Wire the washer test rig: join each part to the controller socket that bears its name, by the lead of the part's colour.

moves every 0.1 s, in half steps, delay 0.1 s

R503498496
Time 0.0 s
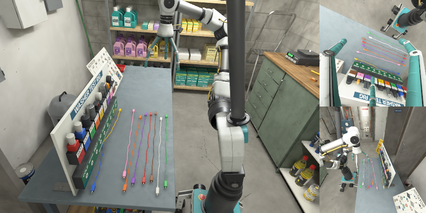C536 R507594479500600500484500401175t500404700i583548700m417548700e589552502

R503492496e502496499
R505480497501500502500e512478488
R509464496e520456477
R511448495e525436468
R511434495501500502500e523424463
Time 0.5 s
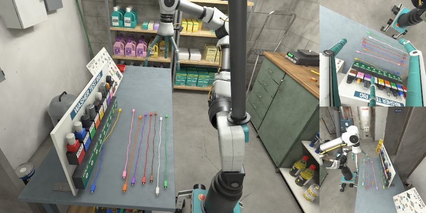C536 R508592479499600500484500401175t500404700i583548700m417548700e590549499

R505430497e517422466
R503430497e510426473
R501434497e504434485
R501440497e500440496
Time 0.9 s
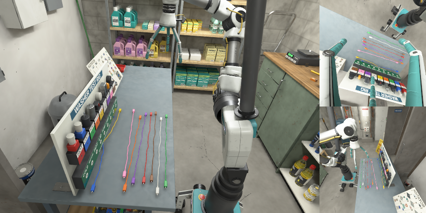C536 R509581479499600500484500401175t500404700i583548700m417548700e594537493

R499442498e498444501
R499442498e497446504
R499444498e497448504
R499446498e495450504
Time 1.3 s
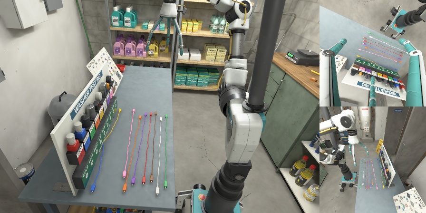C536 R509572479499600500484500401175t500404700i583548700m417548700e594527492

R498448496e496450506
R498446496500500500500e494450507
R498446496e494448507
R499448498e494448507
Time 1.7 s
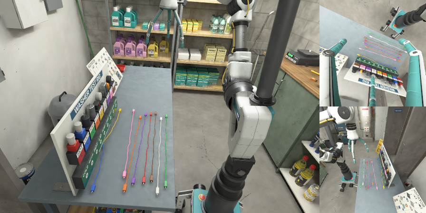C536 R508563479499600500484500401175t500404700i583548700m417548700e594518492

R497456499e494450507
R496468497499500498500e494462507
R496484497e493478508
hold
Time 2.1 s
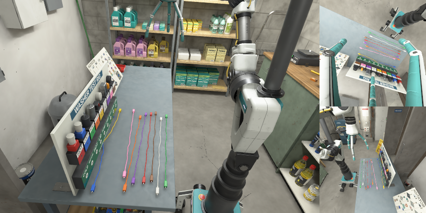C536 R508557479499600500484500401175t500404700i583548700m417548700e593510492

hold
hold
hold
B498500500
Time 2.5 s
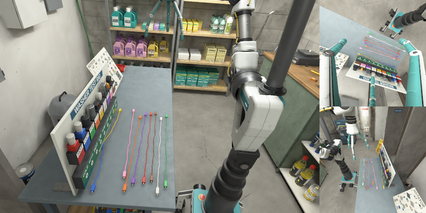C536 R507556479500600500484500401175t500404700i583548700m417548700e592508492

B488499500
B473498500
B461496500
R513492499501500502500 B460496500
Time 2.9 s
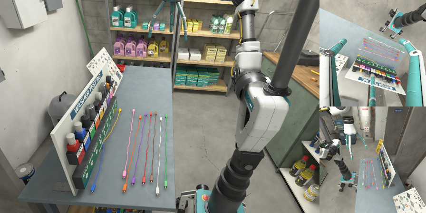C536 R511556478501600500484500401175t500404700i583548700m417548700e598508492

B470497500
B486499500
hold
hold
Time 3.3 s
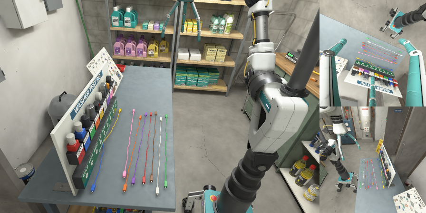C536 R526556478500600500484500401175t500404700i583548700m417548700e611508491

hold
hold
hold
hold
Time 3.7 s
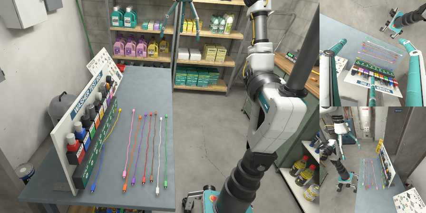C536 R525555477500600500484500401175t500404700i583548700m417548700e610508491

hold
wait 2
R502500499
R503502501500496500500
R503508507498492501500
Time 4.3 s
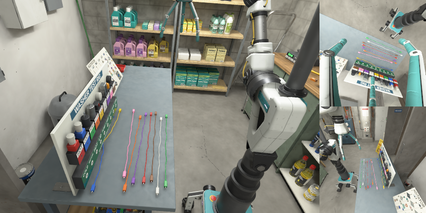C536 R525556478500600500484500401175t500404700i583548700m417548700e610508491

R506514513499488503500e510510517
R505520520497484504500e515514522
R507528525495480504500e521516526
R507534530494474505500e522522534
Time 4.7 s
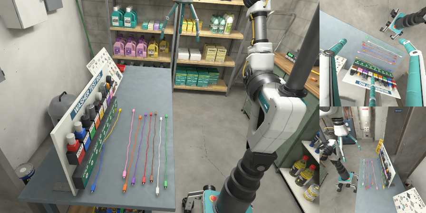C536 R525558480499600499490499401175t500404700i583548700m417548700e612509493

R510544535494468507500e527526538
R510552535493464508500e529532544
R510560535492458511500e534538548
R511568533489454514500e538546553
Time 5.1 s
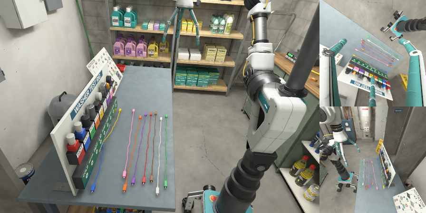C536 R526565485496600495506495400175t500404700i583548700m417548700e616513498

R509576524484448518500e542554558
R507580510479444525500e549564563
R501580488470440536500e554576570
R491566458460442547500e560592576
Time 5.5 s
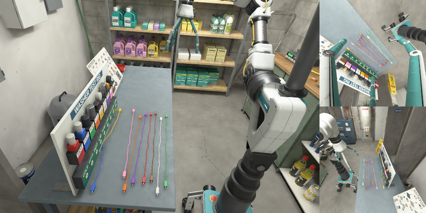C536 R527576489490598485533489406175t500404700i583548700m417548700e622520506

R476534421445450561500e560608578
R463482387426466569500e560620576
R454422373411484570500e553626570
R453368381402502563500e542626562
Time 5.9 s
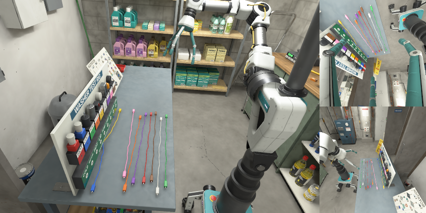C536 R522583478471584454563480425175t500404700i583548700m417548700e632535518

R458332405394514552500e531626556
R463312435388520539500e519624551
R469310466384522525500e506624546
R471320496382520513500e493626543
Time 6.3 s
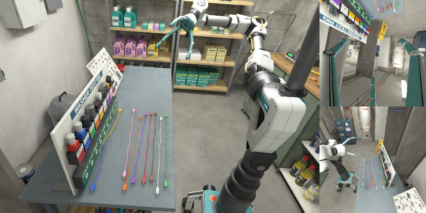C536 R515561460451543424569466436175t500404700i583548700m417548700e638553526

R468342517383518499500e480624538
R463370528388514486500e470620534
R454408530393508473500e458612528
R443448520400502460500
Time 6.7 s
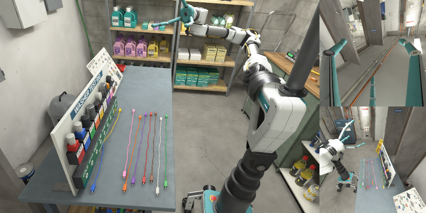C536 R508527460440483422565433464175t500404700i583548700m417548700e636570532

R433490498414496452500
R425534471430492444500e432580514
R420574442448490440500e429562509
R420614414470488439500e428548501
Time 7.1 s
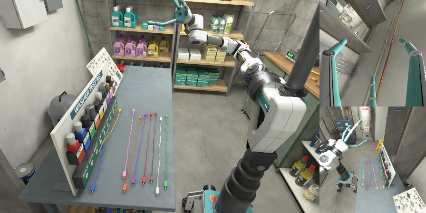C536 R498522463433462436546411505175t500404700i583548700m417548700e625587536

R424656383497486442500e424540498
R432688364525486449500e419528496
R448704346550482461500e410520491
R466704337570476474500e398514485
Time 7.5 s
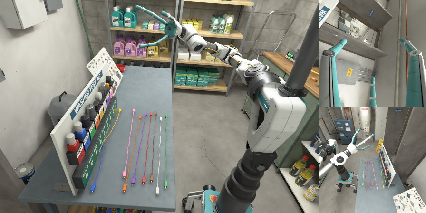C536 R484544449428477435516403516175t500404700i583548700m417548700e612595535

R479690340583470488500e383506477
R492680345591462497500e379496472
R502666358597456505500e370484461
R512652373599450509500e372474456
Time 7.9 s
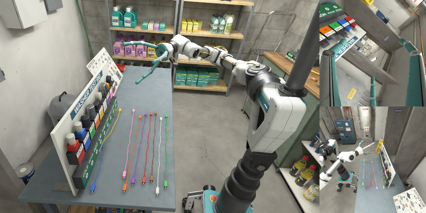C536 R480578424437513423507403477175t500404700i583548700m417548700e593597532

R519638394598448512500e378464451
R527624415594446513500e387456447
R530610436591446515500e400450447
R532598454584446514500e410450445
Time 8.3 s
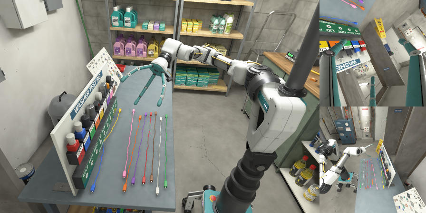C536 R483604406456551426525428436175t500404700i583548700m417548700e573593525

R529586473579448514500e421448444
R526572486573450510500e431446446
R525560497568454508500e441446448
R521548503561458507500e452448454
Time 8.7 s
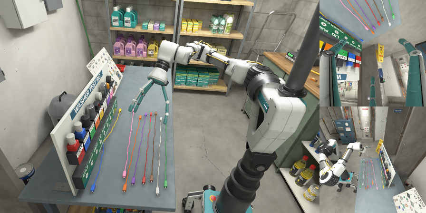C536 R488621401470577444551463422175t500404700i583548700m417548700e559585516

R519538509554462506500
R515528513546468505500
R512520512538474502500
R510512511529480502500
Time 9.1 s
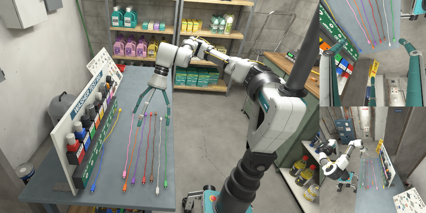C536 R492628403477590462567486427175t500404700i583548700m417548700e552577508

R508508507522486501500e489480485
hold
R503500501507496501500
hold
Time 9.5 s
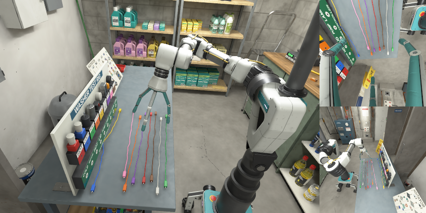C536 R493631406480595476575499434175t500404700i583548700m417548700e549574505

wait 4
R503498497
R504496494
hold
hold
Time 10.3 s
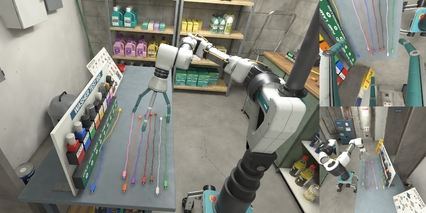C536 R493631406480595477575500434175t500404700i583548700m417548700e549573504

hold
hold
Rt500505500i496497500m505497500
Rt500517503i484491504m516491504
Rt500525506i475486507m525486507
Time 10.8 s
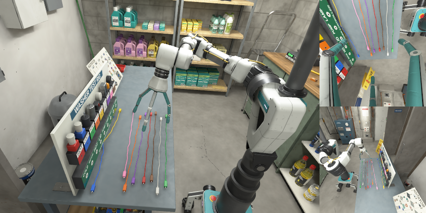C536 R493631406480595477575500434171t500408700i580546700m421546700e549573504

Rt500525504i475486505m525486505
Rt500519501i475485503m525485503
Rt500512499i475485501m525485501
Rt500512498i475486499m525485499
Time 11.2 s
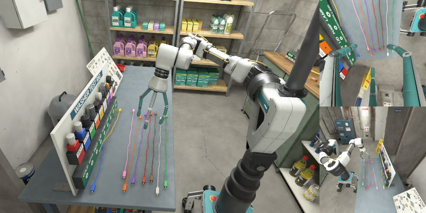C536 R493631406480595477575500434099t500439704i547527707m454527706e549573504

Rt500512498i475486497m525486497
Rt500511497i475486495m525486495
Rt500511497i479488494m521488494
Ri486492494m514492494
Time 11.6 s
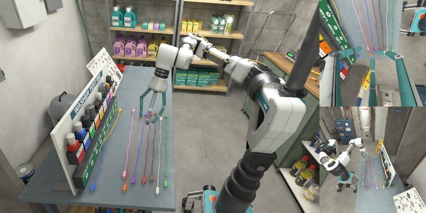C536 R493631406480595477575500434038t500454701i513508703m487507703e549573504

hold
hold
R485514483498500501500
R468530464497500504500
R449550442493502508500
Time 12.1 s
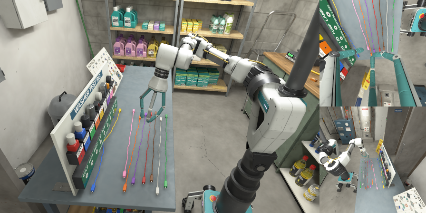C536 R493631406479595476575500434021t500460700i505502698m495502698e548573504

R436562428489502510500
R431572422488502512500
R427574419486502513500e458560453
R425574416485502516500e462560451
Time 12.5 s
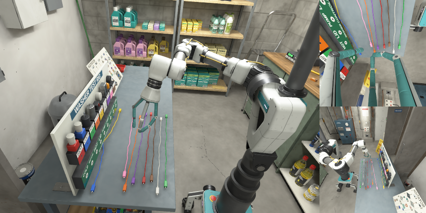C536 R483640396476593472575500434021t500460700i505502698m495502698e542580498

R425574416485502516500
R425572416485502516500
R425572416484502514500
R424572416484502514500
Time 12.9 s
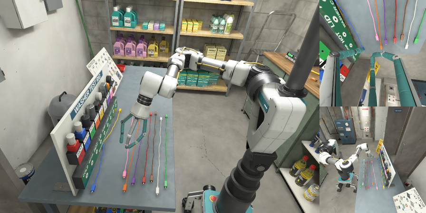C536 R472651384470589466574500433021t500460700i505502698m495502698e535589489

R423572415484502514500
R423572415485502516500
R424574416485502516500
R429578423485502516500
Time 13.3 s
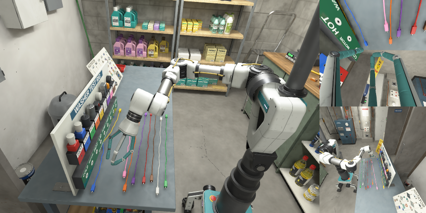C536 R457664369463583459574499432021t500460700i505502698m495502698e530600478

R438582432487502515500
R454580449490502511500
R471570465
R484548481
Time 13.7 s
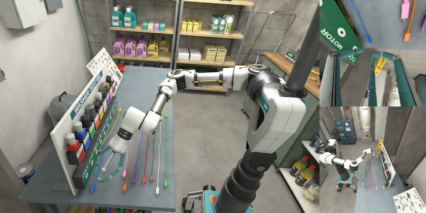C536 R446676357457577453573500432021t500460700i505502698m495502698e529612467

hold
hold
hold
hold
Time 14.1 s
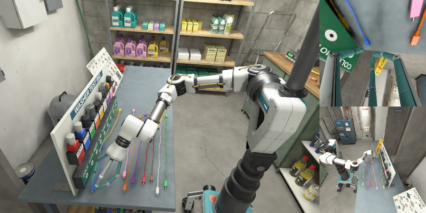C536 R444682355455576453573500431021t500460700i505502698m495502698e529617464

R492512497498502501500e499502494
R482526499e498510486
R478540499500504500500e500518480
R479544499501504502500e501524479
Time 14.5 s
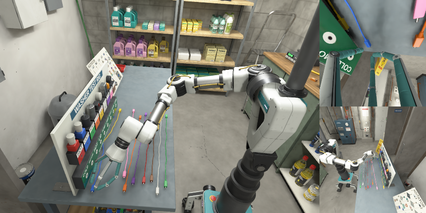C536 R442685355455576452572500431021t500460700i505502698m495502698e529617463

R488542499
R496536500
R499522498
hold
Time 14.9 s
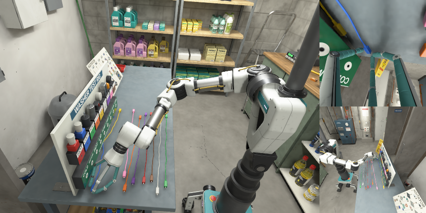C536 R440691355454575453571500430021t500460700i505502698m495502698e529621461

R501504497500500500500
hold
R502500499
Ri497499500
R502498499500498500500t500503500i500501502m501501501
R507498506504486500500t500505500i498499502m503500501
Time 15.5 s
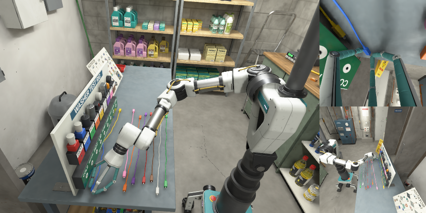C536 R440692355454575453571500430021t500460700i504502698m494502699e529621460

R512498512512472501500t500505500i498499501m504499501
R517498517516460501500t500505500
R517496518518454501500t500506500m505499499
R518496520520452500500t500506500
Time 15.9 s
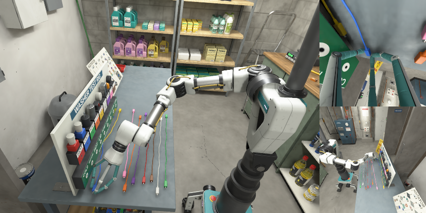C536 R442692357460578451581504441016t500467700i503501700m493502701e528617462

R520496519520452500500t500506500
R522496519520452500500t500506500
R519496518518454501500t500506500
R514496511513466500500t500505498i493496497m511496496
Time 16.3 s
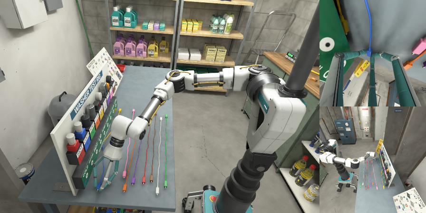C536 R445692360473583451593509465011t500474700i503501700m493502701e526610461

Rt500514495i480489490m523488489
Rt500522492i470484483m533482482
Rt500516495i475487487m527486486
R503496496500498500500t500516496i475487487m527486486
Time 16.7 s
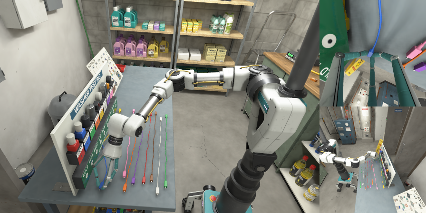C536 R447693362479585452597511476006t500479698i502500699m495501700e526608460

hold
hold
R502498499t500516495
hold
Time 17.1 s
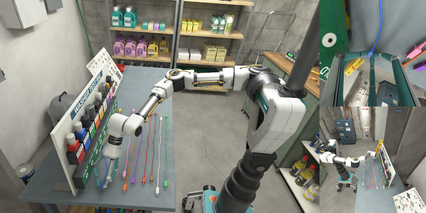C536 R447692361479585452597510477006t500478698i502500699m495501700e525608460

Rt500489500i500502498m502501497
Rt500488501
Rt500487501i500502499m502501498
Rt500487501
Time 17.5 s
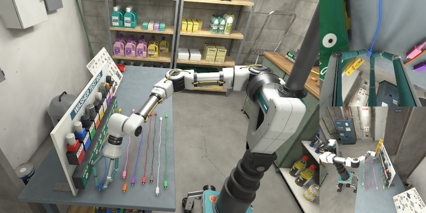C536 R447692362479585452597510477015t500468699i504501698m494502699e526608460

Rt500493500
Rt500498500
hold
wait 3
R507480497
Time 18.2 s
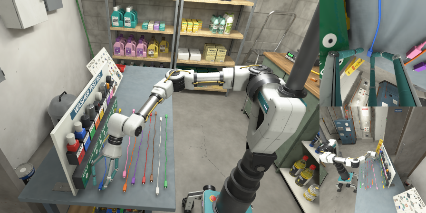C536 R447692362479585452597510477021t500460699i505501698m494502699e526608460

R514460498
R519442498
R519440498e499464518
R514454498
